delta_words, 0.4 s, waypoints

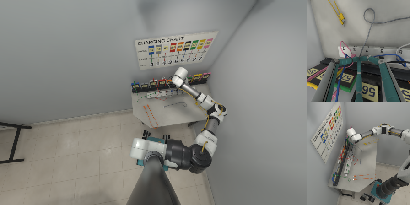R 300 997 538, 33 94 9, -88 27 40, 0, tips 0 -4 201, 6 5 200, -6 5 200. Base. Camera 1078, 0 93 36, 100 0 0

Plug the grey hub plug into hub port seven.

R left 4 down 2 tipnear 1 tipleft 3 open 21t500520492i480487491m521487490
